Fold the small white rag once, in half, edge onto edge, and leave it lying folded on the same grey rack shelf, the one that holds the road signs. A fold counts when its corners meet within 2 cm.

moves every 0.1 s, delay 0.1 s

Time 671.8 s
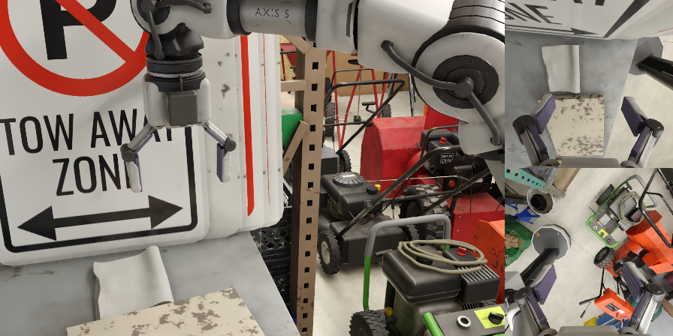C523 R636556618500600500550500586096e675534558 L480572408499600499595501530096e554526380

done
